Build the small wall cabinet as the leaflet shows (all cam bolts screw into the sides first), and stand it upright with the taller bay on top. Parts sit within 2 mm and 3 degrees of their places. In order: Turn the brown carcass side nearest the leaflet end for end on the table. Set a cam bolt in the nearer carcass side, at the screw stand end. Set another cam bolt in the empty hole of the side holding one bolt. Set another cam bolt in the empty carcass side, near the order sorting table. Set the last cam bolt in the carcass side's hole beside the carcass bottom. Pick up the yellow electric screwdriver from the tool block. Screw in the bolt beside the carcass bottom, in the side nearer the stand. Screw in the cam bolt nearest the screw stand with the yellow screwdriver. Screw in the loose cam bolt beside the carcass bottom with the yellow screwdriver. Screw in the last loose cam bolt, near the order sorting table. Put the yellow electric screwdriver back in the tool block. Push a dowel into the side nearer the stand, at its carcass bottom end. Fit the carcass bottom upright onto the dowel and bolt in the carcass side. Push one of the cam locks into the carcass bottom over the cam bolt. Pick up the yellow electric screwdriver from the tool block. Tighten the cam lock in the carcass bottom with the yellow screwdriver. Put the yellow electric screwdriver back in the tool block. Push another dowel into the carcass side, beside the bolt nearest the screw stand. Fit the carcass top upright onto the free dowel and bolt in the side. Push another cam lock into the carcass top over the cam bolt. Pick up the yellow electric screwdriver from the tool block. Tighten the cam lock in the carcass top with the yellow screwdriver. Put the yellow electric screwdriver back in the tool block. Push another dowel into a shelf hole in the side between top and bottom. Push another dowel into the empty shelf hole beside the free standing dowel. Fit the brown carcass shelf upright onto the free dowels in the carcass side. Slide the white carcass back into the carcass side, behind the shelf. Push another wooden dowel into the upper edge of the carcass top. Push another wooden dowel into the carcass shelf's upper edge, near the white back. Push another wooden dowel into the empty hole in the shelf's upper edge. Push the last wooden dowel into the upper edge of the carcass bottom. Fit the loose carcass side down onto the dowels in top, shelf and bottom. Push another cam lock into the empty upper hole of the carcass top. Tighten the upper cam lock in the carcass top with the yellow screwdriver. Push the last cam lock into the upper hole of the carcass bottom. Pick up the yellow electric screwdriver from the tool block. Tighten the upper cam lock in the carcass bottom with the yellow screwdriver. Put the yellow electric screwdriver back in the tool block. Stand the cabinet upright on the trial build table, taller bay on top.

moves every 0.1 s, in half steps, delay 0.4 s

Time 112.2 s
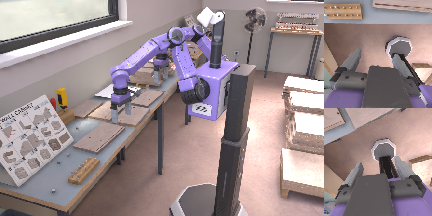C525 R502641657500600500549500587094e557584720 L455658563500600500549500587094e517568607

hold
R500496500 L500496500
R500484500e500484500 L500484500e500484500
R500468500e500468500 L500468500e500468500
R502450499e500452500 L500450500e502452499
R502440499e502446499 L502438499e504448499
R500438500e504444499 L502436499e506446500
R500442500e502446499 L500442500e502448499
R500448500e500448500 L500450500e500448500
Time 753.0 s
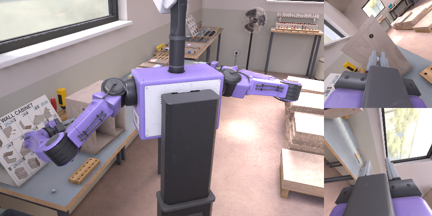C525 R548617645411501546499400500043e646615552 L399658560561496579545584469012e416634457

hold
L501498497503502501500
hold
L500500500
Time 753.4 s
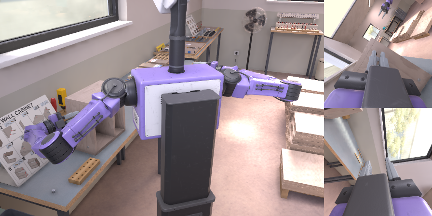C525 R547618645411501546499400500043e646615552 L404650560577485563531594484012e411635462

L501500504
L506500513497500497500
L513500521496502493500
L515500527495502491500
L514500525495502491500
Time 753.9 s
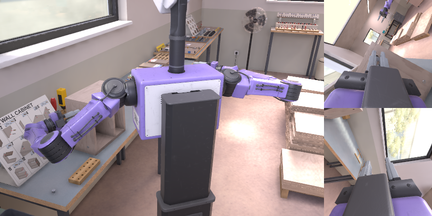C525 R548617645411501546499400500043e646615552 L405649560579484559529595488012e411635463

L510500520
L507500515
L506500511
L505500509
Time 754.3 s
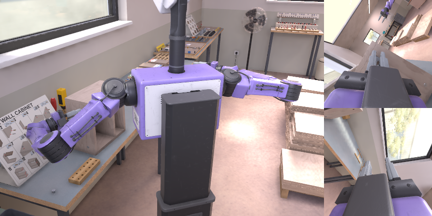C525 R548617645411501546499400500043e646615552 L407649563579483559532594486012e410636464

hold
hold
hold
L498502501498500501500
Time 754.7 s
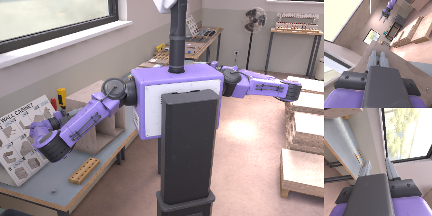C525 R548618645411501546499400500043e646615552 L408649566579481559534593484012e409637466

L494502495
hold
hold
hold
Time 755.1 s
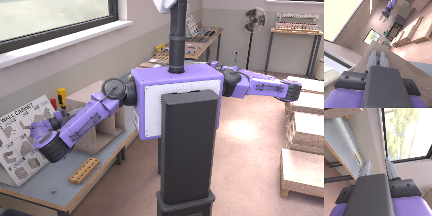C525 R547617645411501546499400500043e646615552 L408649567578481559534593484012e409637466

hold
hold
L503498503
L506498506502500499500
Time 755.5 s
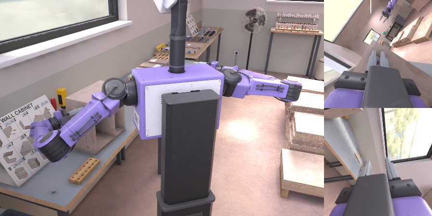C525 R548618645411501546499400500043e646615552 L408649566579481559534593484012e409637466

hold
hold
hold
hold
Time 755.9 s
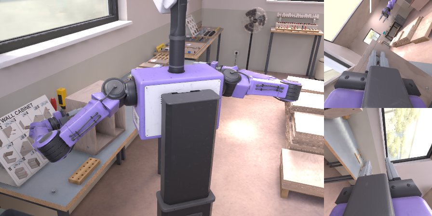C525 R548618645411501546499400500043e646615552 L408649566579482559534593483012e409636466

L504498499
L505496494501500502500
L505496494
L503498495
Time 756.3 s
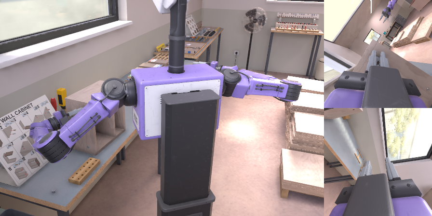C525 R547617645411501546499400500043e646615552 L408649566578481559534593484012e409637466

hold
hold
hold
L502500506
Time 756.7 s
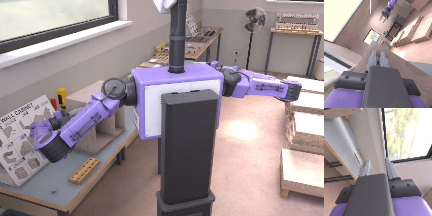C525 R548618645411501546499400500043e646615552 L409649566579482559534593484012e409637465

L503500510499500498500
hold
hold
hold
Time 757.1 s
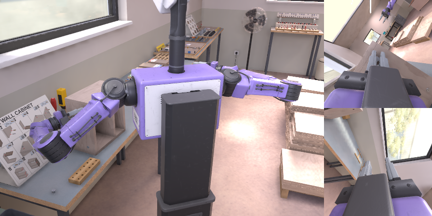C525 R548617645411501546499400500043e646615552 L409649565579482559534593484012e409637465

hold
L497500503
L494500500499500503500
hold
hold
